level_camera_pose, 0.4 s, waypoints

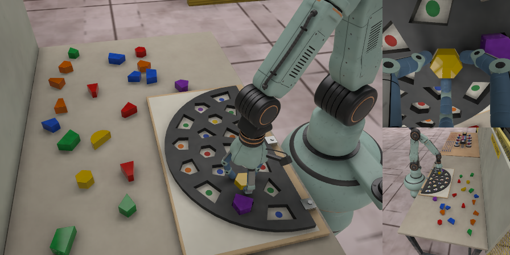R 158 697 545, 2 100 0, -82 2 -57, 46, tips 0 -32 146, 27 15 146, -27 15 146. Base. Camera 742, 2 69 73, 100 -2 0
R539674386502600500418502443046t500500500i500500500m500500500 B500500500

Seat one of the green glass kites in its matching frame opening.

R539673386502600500418502443051t500498500i502502500m498501500
